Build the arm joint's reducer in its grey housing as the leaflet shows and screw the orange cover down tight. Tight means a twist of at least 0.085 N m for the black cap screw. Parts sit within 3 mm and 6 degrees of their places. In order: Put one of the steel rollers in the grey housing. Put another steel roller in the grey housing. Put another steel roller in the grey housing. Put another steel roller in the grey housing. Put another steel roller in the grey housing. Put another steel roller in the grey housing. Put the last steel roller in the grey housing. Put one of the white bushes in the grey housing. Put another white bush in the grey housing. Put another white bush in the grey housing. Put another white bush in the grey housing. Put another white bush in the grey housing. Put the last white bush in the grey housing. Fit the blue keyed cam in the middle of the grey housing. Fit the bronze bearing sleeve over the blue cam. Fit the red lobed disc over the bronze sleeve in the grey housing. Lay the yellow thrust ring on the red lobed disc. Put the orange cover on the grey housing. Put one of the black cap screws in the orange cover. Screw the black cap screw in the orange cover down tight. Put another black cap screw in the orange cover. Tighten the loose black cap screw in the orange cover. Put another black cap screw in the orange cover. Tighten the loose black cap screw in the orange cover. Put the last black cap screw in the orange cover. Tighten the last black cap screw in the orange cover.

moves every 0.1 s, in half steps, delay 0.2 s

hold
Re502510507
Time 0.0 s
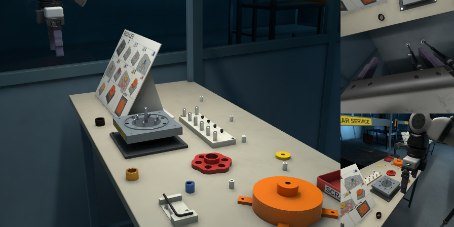C520 R415556549501600500540500408110e335525514

Re503532519
Re507548529
Re506540522
hold
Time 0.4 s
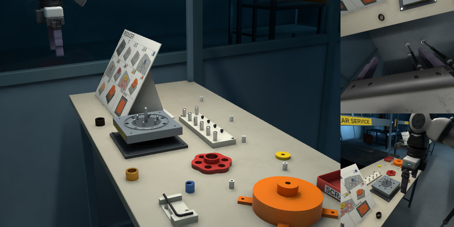C520 R415556549501600500540500408110e336530518

hold
hold
hold
B501501500
B509505500
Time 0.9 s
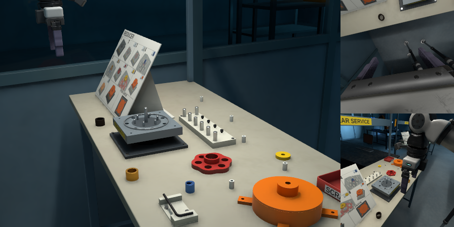C520 R415556549501600500540500408110e336532519

B523513500
B537520500
B545525500
B545524500
